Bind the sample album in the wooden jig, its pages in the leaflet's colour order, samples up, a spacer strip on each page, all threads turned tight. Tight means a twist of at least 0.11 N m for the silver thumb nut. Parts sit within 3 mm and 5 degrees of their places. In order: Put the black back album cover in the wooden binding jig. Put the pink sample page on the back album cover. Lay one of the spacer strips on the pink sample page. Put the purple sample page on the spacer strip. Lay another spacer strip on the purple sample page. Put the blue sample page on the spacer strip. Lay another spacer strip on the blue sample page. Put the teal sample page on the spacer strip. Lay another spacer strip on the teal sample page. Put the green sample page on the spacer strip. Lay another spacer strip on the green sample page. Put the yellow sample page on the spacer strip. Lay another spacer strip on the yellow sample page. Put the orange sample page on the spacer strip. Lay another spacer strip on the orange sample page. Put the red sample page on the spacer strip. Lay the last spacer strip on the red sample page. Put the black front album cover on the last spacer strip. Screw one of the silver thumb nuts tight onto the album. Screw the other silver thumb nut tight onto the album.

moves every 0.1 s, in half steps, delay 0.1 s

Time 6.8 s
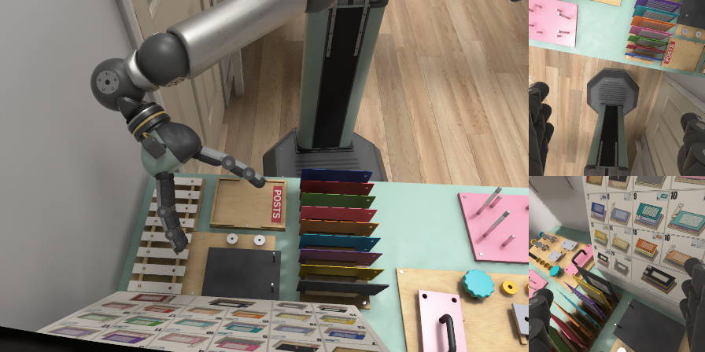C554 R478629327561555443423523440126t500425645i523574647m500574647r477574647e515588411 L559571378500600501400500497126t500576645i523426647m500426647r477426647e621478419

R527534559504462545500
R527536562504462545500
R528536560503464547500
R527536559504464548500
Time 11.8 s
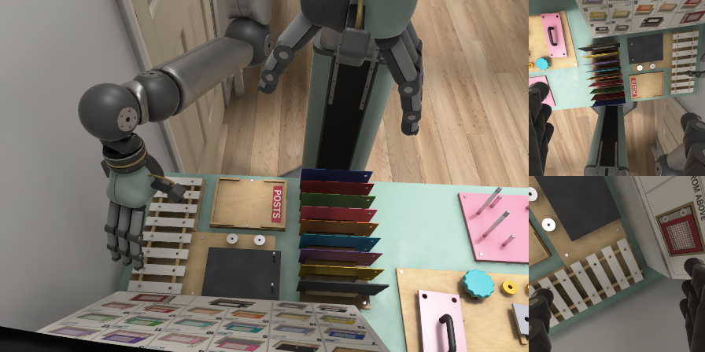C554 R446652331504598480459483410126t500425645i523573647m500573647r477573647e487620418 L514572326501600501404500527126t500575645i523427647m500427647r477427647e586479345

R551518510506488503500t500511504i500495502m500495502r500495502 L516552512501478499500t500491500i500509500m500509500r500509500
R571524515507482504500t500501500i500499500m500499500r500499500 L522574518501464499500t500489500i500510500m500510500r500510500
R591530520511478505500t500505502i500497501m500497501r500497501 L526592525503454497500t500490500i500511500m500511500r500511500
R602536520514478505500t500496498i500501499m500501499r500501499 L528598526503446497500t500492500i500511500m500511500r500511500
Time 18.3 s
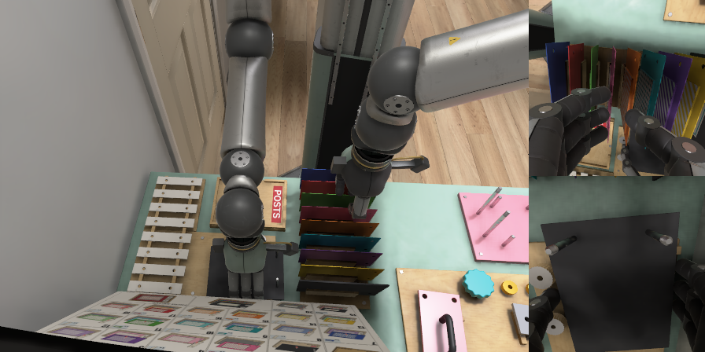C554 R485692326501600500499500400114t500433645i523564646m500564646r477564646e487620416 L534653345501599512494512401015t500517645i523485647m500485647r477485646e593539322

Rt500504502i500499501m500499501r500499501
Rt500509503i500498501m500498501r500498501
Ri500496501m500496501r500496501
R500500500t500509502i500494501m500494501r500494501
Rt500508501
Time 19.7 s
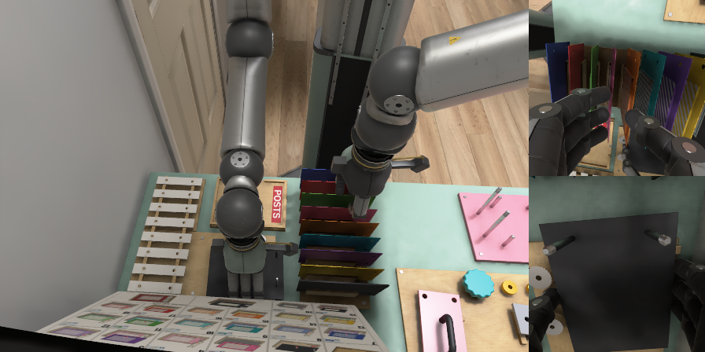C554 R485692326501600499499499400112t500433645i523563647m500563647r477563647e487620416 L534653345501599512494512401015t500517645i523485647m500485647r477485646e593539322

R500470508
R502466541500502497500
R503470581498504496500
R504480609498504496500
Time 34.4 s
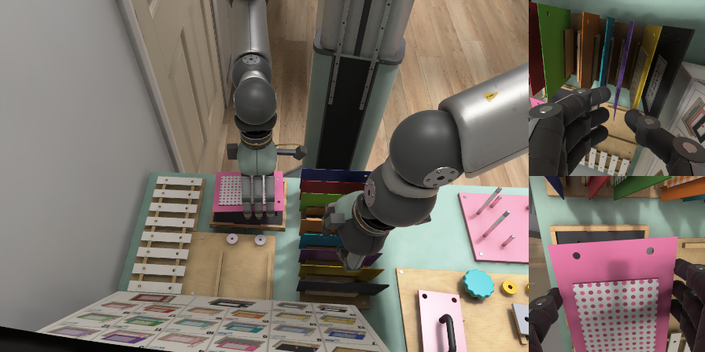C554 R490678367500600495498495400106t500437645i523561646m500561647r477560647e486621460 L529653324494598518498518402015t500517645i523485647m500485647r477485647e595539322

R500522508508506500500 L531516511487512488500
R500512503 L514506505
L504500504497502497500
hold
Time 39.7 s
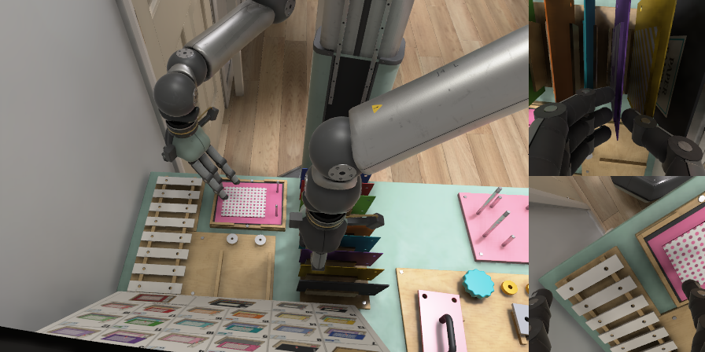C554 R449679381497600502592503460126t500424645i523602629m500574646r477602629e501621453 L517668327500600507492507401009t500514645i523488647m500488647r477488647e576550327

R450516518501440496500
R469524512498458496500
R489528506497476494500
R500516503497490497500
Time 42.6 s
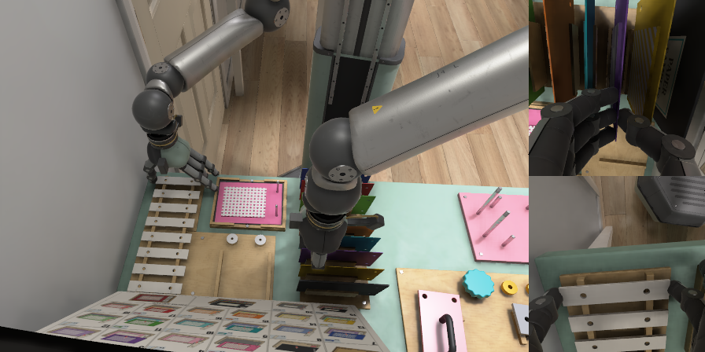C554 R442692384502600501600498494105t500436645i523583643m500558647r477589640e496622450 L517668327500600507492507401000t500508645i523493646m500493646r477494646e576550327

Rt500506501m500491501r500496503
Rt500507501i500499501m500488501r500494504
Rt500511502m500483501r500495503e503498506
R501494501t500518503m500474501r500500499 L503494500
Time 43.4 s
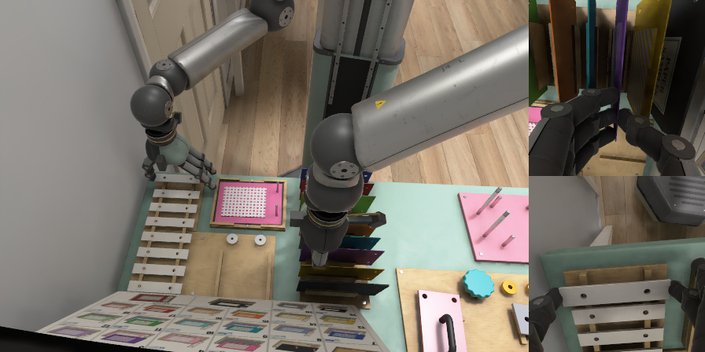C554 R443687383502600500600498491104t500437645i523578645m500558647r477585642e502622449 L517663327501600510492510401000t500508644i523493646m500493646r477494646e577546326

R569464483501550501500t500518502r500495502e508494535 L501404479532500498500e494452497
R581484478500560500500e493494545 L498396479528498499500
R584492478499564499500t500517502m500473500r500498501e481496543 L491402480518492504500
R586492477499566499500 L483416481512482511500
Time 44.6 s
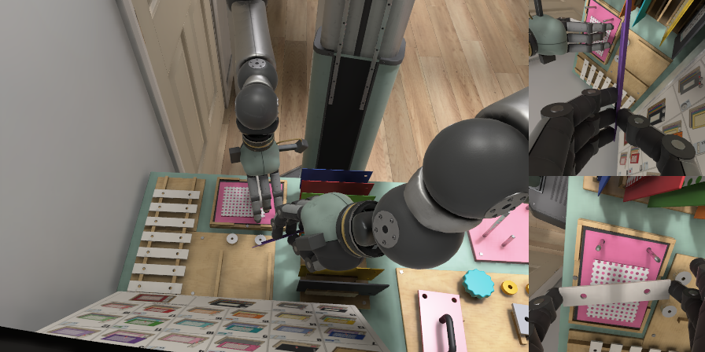C554 R496678369500600499510499401104t500437645i523578645m500558647r477578645e481621457 L503627313455581538527553420000t500507644i523493646m500493646r477493646e600544322

R531512494499524499500 L494494500503496503500
R511518500500508497500 L497498503501498501500
hold
hold
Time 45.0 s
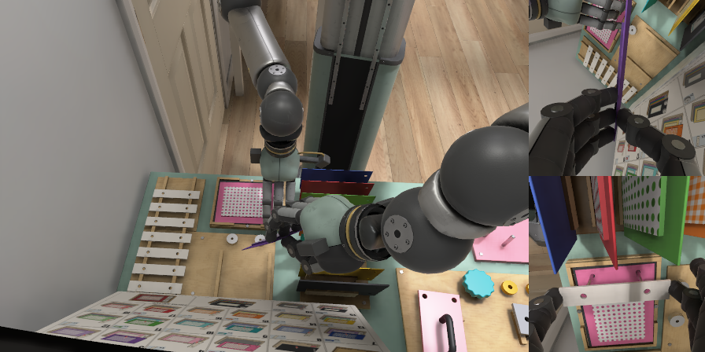C554 R501680367500600500494500400104t500437645i523578645m500558647r477578645e481622455 L502626313451579537529555422000t500507644i523493646m500493646r477493646e601545322

hold
R500500500
Lt500486493i500510496
hold
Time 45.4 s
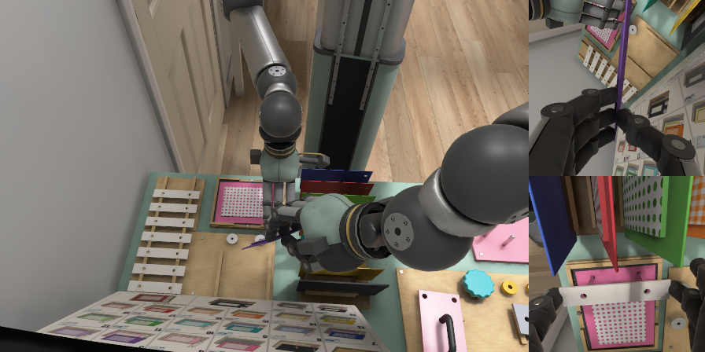C554 R501681367500600500495500400104t500437645i523578645m500558647r477578645e482622455 L502626313451579537529555422000t500507644i523494646m500493646r477493646e601545322

L500500503
R499500501 L499500504
hold
hold
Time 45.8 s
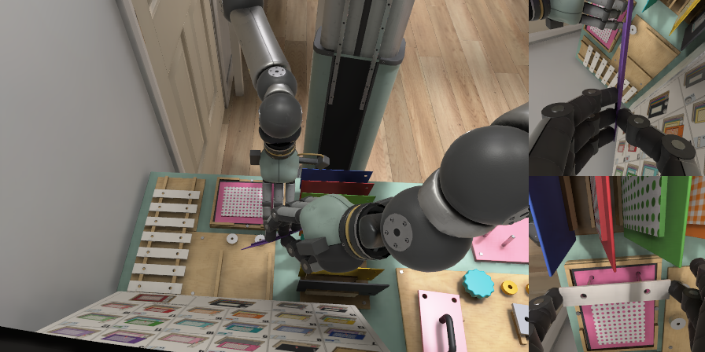C554 R501681367500600499495500400104t500437645i523578645m500558647r477578645e482622455 L502626313451579537529555421000t500507644i523494646m500493646r477493646e601545322

R500498503
R496500504
R496502504
R500504503
hold
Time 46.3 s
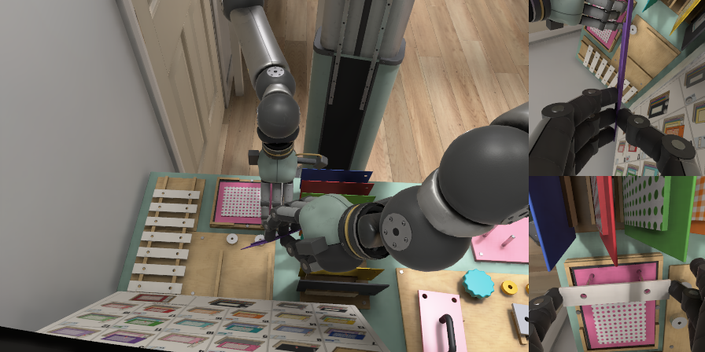C554 R501681367501600499495500400104t500437645i523578645m500558647r477578645e482622456 L502626313451579537529555421000t500507644i523494646m500493646r477493646e601545322

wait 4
R500498503
hold
hold
hold
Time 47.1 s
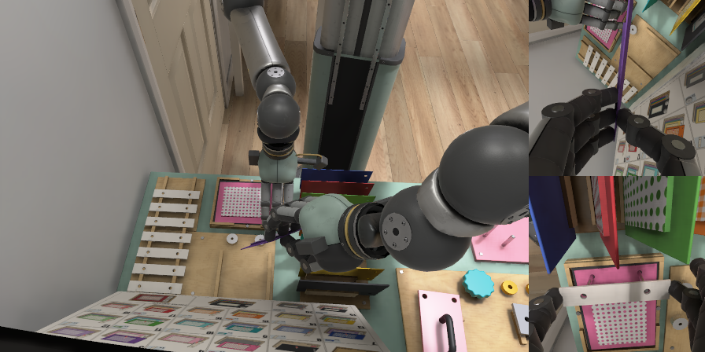C554 R501681367500600499495499400104t500437645i523578645m500558647r477578645e482622456 L502626313451579537529555421000t500507644i523494646m500493646r477493646e601545322

R500504503500502500500
R500508503
R500512500
R500516500
R500520503
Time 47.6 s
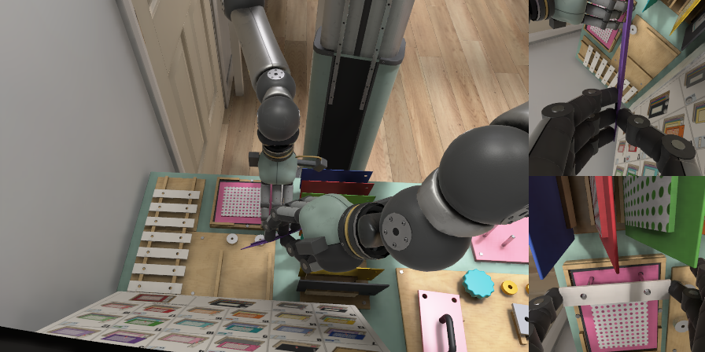C554 R501684367501600500494500400104t500437645i523578645m500558647r477578645e483622456 L502626313451579537529555421000t500507644i523494646m500493646r477493646e601545322

R500520503
R500518503
R500516503
R501510501
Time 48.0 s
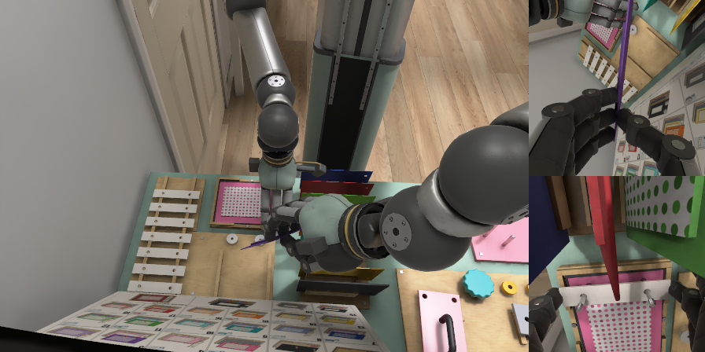C554 R500688367500600500494500400104t500437645i523578645m500558647r477578645e484622456 L502626313451579537529555421000t500507644i523494646m500493646r477493646e601545322

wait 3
Rt500515502i500499500m500479502r500499500
Rt500508503i500498501m500486503
Rt500498502i500497501m500502503r500497501
Rt500490500i500497501m500508501r500497501 Li500510495r500508496
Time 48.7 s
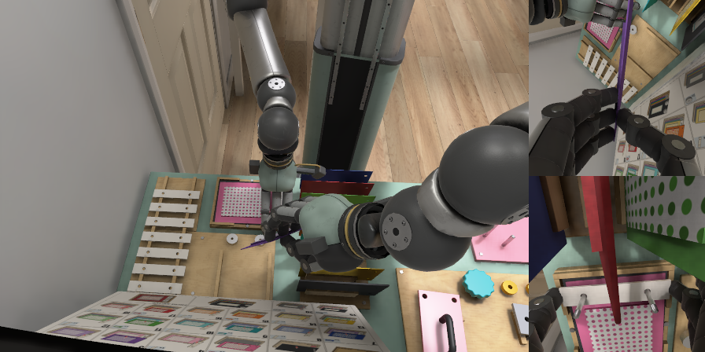C554 R501689367501600500494500400105t500436646i523577645m500559648r477577645e484622456 L502626313451579537529555421000t500507644i523494646m500493646r477493646e601545322

Ri500497501m500514499
Rm500512498
Rt500495499m500508498
hold
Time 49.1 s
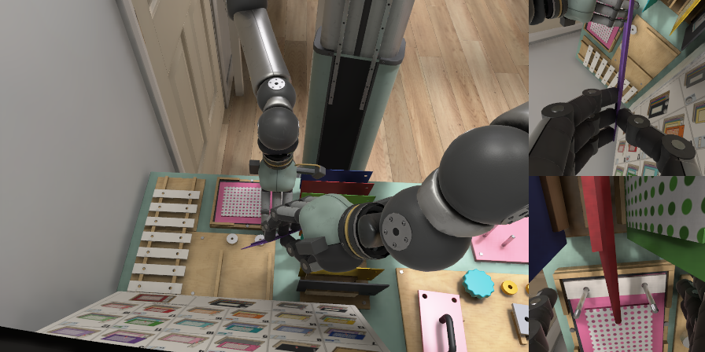C554 R501689367501600500494500400126t500427646i523574646m500572647r477575646e484622456 L502626313451579537529555421000t500507644i523494646m500493646r477493646e601545322

hold
R500484503
R500466500497500500500
R497442494490494502500
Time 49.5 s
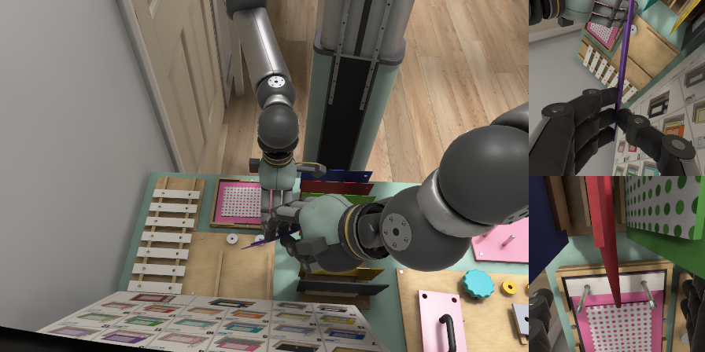C554 R501686367501600499494499400126t500425645i523574646m500574647r477574646e483622456 L502626313451579537529555421000t500507644i523494646m500493646r477493646e601545322

R494426489479484502500
R491426478465464505500
R488436469454450508500
R485442464448446511500
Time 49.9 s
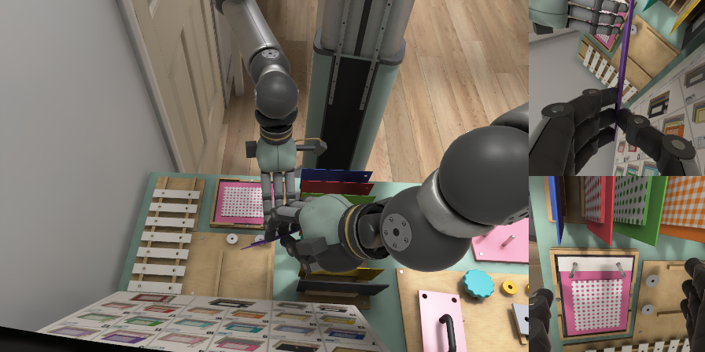C554 R499671362500597475518475405126t500425645i523574646m500574647r477574646e475619464 L502626313451579537529555421000t500507644i523494646m500493646r477493646e601545322

R485442461445446511500e486478558 L500500503
R485442461446450510500 L493508507503500503500
R485444464448454508500 L480520512506500508500
R486444462446458504500 L466536518510500515500
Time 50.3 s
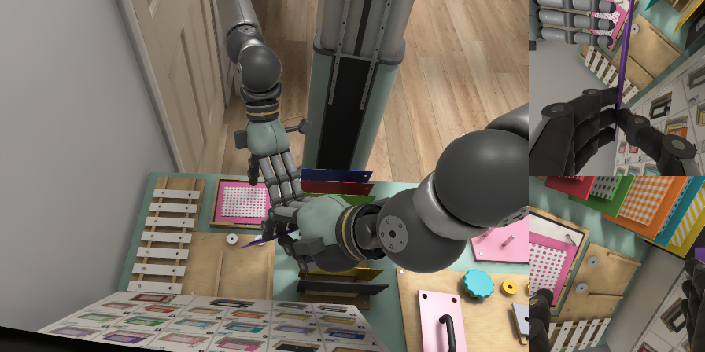C554 R495658352510579440553445436126t500425645i523574646m500574647r477574646e471615475 L500628314449577539527557423000t500507644i523494646m500493646r477493646e600548323

R486448462450462497500 L457548522515498519500
R488456458456468491500 L462542519515498517500
R492470456464476488500 L475526515509500511500
R500488462480490486500 L489512509503500506500
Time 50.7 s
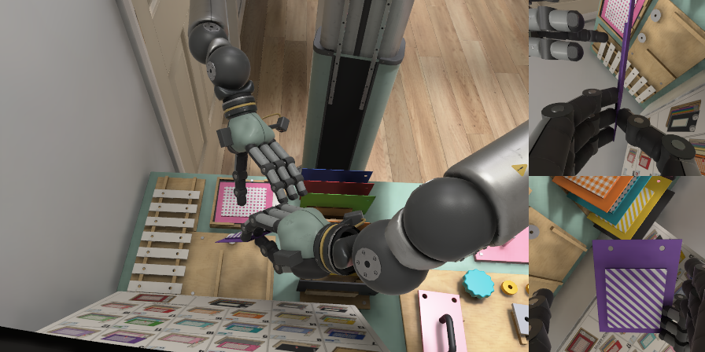C554 R493648342530555422561426471126t500425645i523574646m500574647r477574646e460612475 L491637318440566545521567429000t500507644i523494646m500493646r477493646e595558325

R509506473495502485500
R511506486501506487500
Lt500487494r500509496
hold
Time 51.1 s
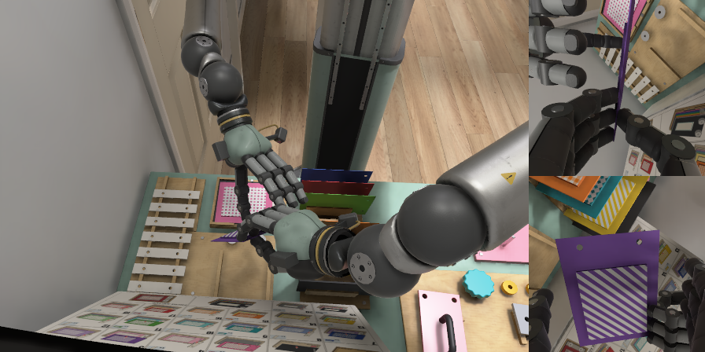C554 R495649338533551421554421472126t500425645i523574646m500574647r477574646e461613472 L491637318440566545520568429000t500507644i523494646m500493646r477493646e595559325

hold
R509516481506504506500t500502500i500498500m500498500r500498500
R518528467507508510500t500505500i500494500m500495500r500494500
R516520477506506508500t500508500i500491500m500492500r500491500
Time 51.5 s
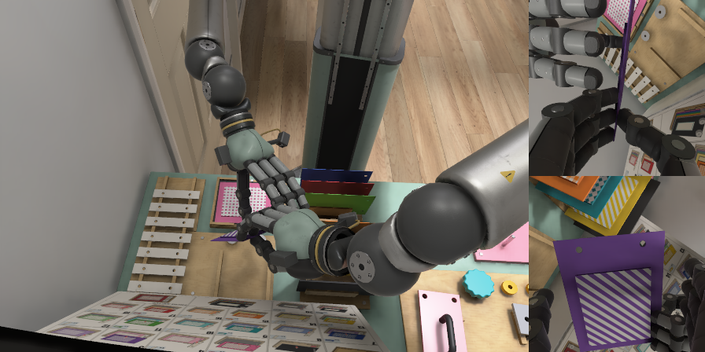C554 R496652334529555422556424468126t500427645i523571647m500572647r477572647e465616468 L491637319440566545520567429000t500507644i523494646m500493646r477493646e595559325

Rt500510500i500490500m500490500r500490500
Rt500510500i500494500m500490500r500490500
R502498504i500495500m500496500r500495500
Rt500500499i500496500m500496500r500496500
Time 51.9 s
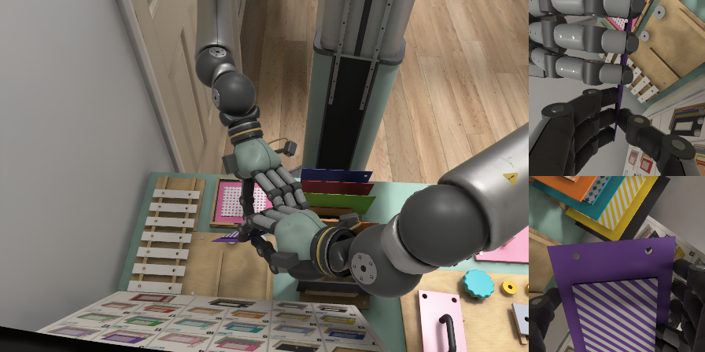C554 R497653333528556422557425466107t500437645i523562647m500561647r477561647e466616467 L491637318440566545520567429000t500507644i523494646m500493646r477493646e595559325

Rt500497500i500499500m500499500r500499500
Rt500501502i500499501m500498501r500498501
Rt500507503i500498501m500498501r500497501
Rt500507502i500496501m500497501r500496501
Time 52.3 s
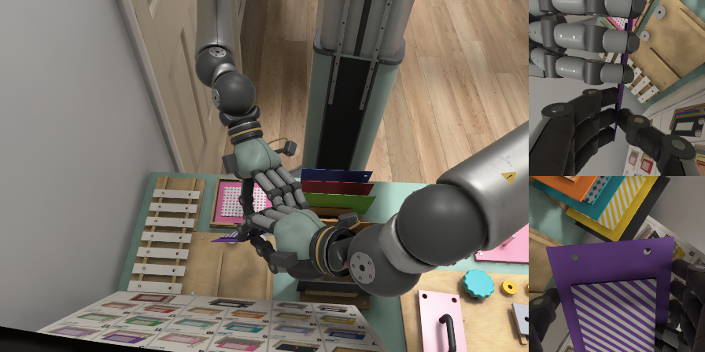C554 R497653333528556422557425466108t500435646i523561647m500561647r477560647e466616467 L491637318440566545520567429000t500507644i523494646m500493646r477493646e595559325

Rt500508501i500494500m500494500r500493500
Ri500493500m500493500
hold
Rt500508501i500496501m500495501 Lt500490496i500507497m500506498r500507497
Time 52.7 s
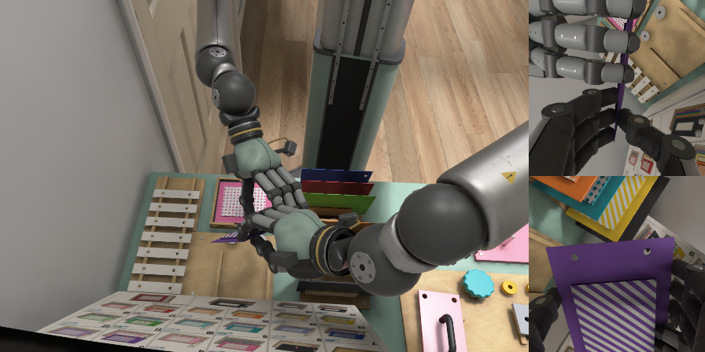C554 R497653333528556422557425466106t500435646i523558647m500558647r477559646e466616467 L491637319440566545520567429000t500508644i523494646m500493646r477493646e595559325

R500500503m500496501r500495501 L501498501t500497499i500503499m500502499r500502499
R499500501 Lt500501500i500499500m500499500r500499500
R499502501 L500500503
Lt500501500m500499500r500499500
R500500503 L500500503i500499500m500499500r500499500
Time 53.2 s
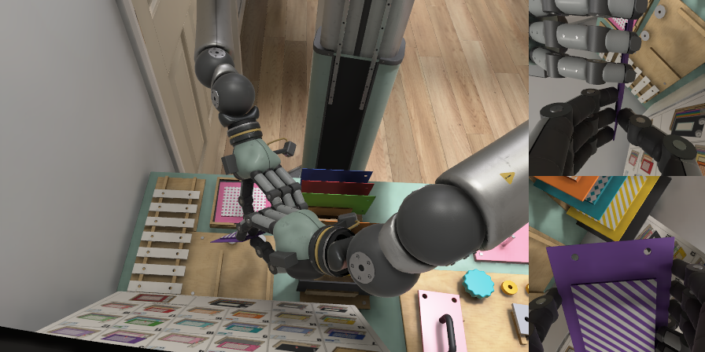C554 R497654333528556422557425466106t500436646i523559647m500559647r477559647e466616467 L490637319440566545520567429000t500509645i523493646m500492646r477491646e594559325

R499500504 L500500503t500503500i500497500m500497500r500497500
Lt500508500i500493500m500494500r500494500
R500500503 Li500493500m500494500r500494500
R493508507 L507492498r500496500
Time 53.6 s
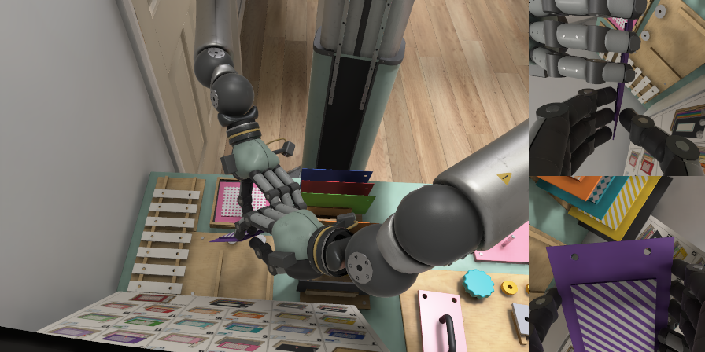C554 R496654334528556422557425466106t500436646i523559647m500559647r477559647e466616467 L490638319440566545520567429010t500514645i523488646m500487646r477487646e594559325

R488518513501502499500 L514484494t500503500m500497500
R484528526513510498500 L518476492t500501500r500499500
R484534540525520499500e526500516 L520474494i500499500
R493532548537530496500 L514484497
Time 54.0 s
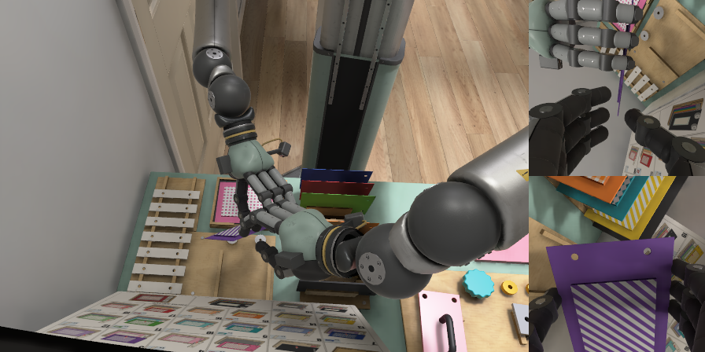C554 R492660339523563426554428455106t500436646i523559647m500559647r477559647e467615470 L493634317440566545520567429015t500517645i523485647m500485646r477485646e598557324

R500532552545536496500
R500530552548538496500
R499530554551540496500 L503500503
R498530551551538496500 L510502512497504497500
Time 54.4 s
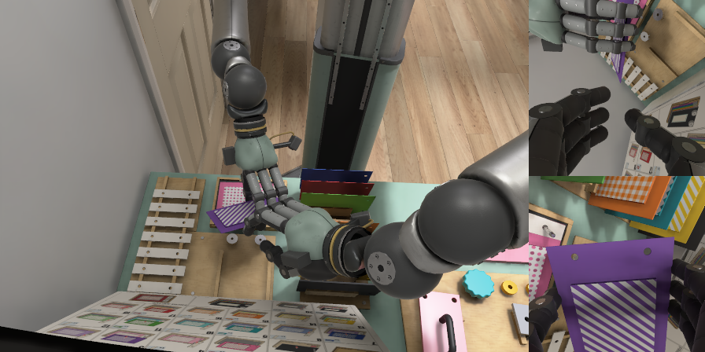C554 R491668351507586449533450420106t500435646i523559647m500559647r477559647e477617470 L494633317440566545520567429015t500517645i523484647m500484646r477485646e598557324

R498530551549538497500 L521508528493508493500
R498530551549538497500 L538516550484512488500
R497528550548536496500 L553526572478518482500e530478495
R500526544542532496500 L564532589475524477500
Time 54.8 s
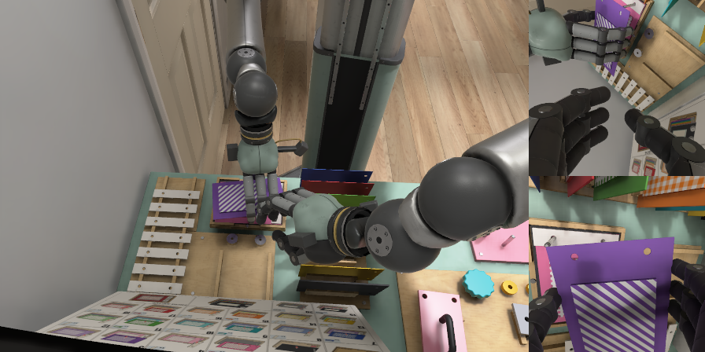C554 R491675362500598482507482402106t500435646i523559647m500559647r477559647e485620463 L502637327450575543519558420015t500517645i523484647m500484646r477485646e604554324

R499526535535526498500 L570534597472526474500
R498524520520516499500 L572536599472526474500
R497522509 L569536596472526474500
R497514503 L572536599472528474500e473486496
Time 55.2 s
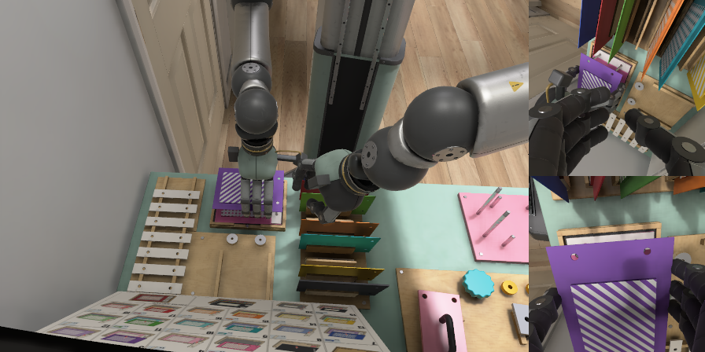C554 R490681368500600498494498400106t500435646i523559647m500559647r477559647e487621459 L518646347474591533511536407015t500517645i523484647m500484646r477484646e605550323

R499504501500500500500 L569536599472528474500
L566534593473526477500
L559530581477522481500
L544522558484516485500
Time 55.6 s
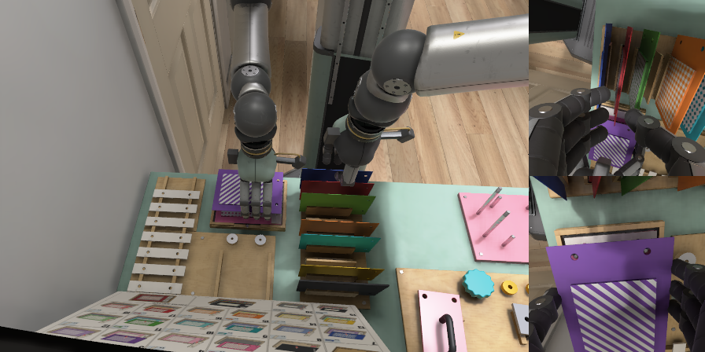C554 R490681368500600498494498400106t500435646i523559647m500559647r477559647e487621459 L533654367495598517497517401015t500517645i523484647m500484646r477484646e595551323

L528514537490510488500
L513506518
hold
L502498504500500500500
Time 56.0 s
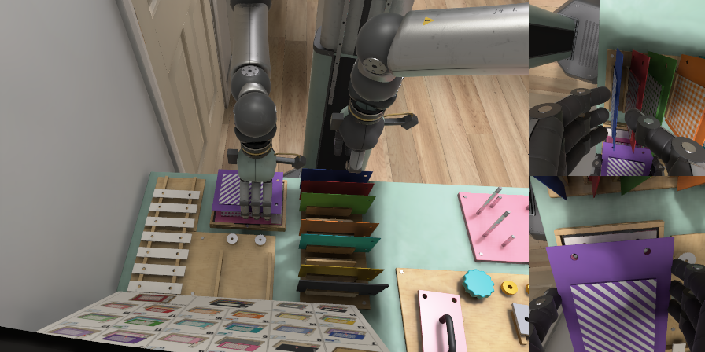C554 R490681368500600498494498400106t500435646i523559647m500559647r477559647e487621459 L537656371501599512493512401015t500517645i523484647m500484646r477484646e590552324

hold
hold
hold
R502500504
R502504504
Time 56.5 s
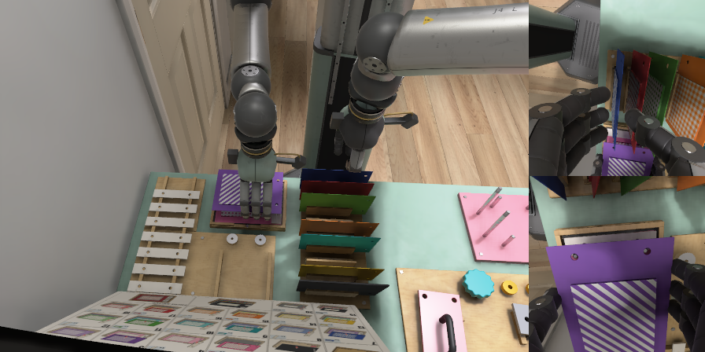C554 R490681368500600498494498400106t500435646i523559647m500559647r477559647e487621459 L537655372501599512493512401015t500517645i523484647m500484646r477484646e590552324

R501504501
R500502500
hold
hold
hold
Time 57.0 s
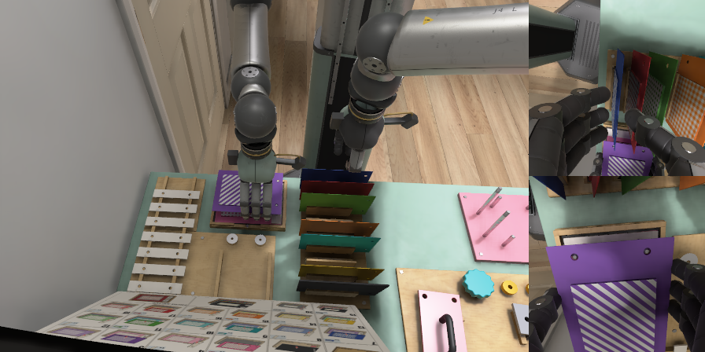C554 R490682368500600498494498400106t500435646i523559647m500559647r477559647e487621459 L537655372501599512493512401015t500517645i523484647m500484646r477484646e590552324

R501504501
R501512501500498500500
R500518503
R500522503
R500526503
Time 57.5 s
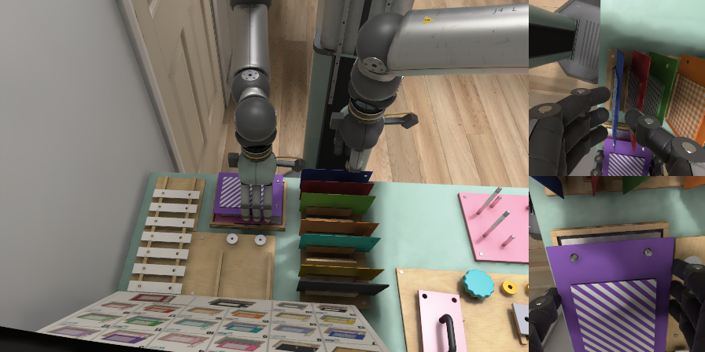C554 R490685368500600499495499400106t500435646i523559647m500559647r477559647e486621459 L537655372501599512493512401015t500517645i523484647m500484646r477484646e590552324

R501524501
R501514501
hold
hold
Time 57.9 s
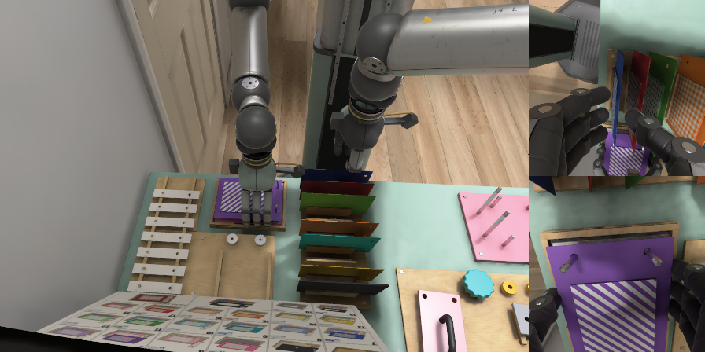C554 R490690368500600499495498400106t500435646i523559647m500559647r477559647e486621458 L537655372501599512493512401015t500517645i523484647m500484646r477484646e590552324

hold
Rt500507502i500498500m500497501r500497501
Rt500504502i500508499m500502501r500510499
Rt500495501i500524495m500506501r500524496
Rt500491500i500532490m500511500r500533490
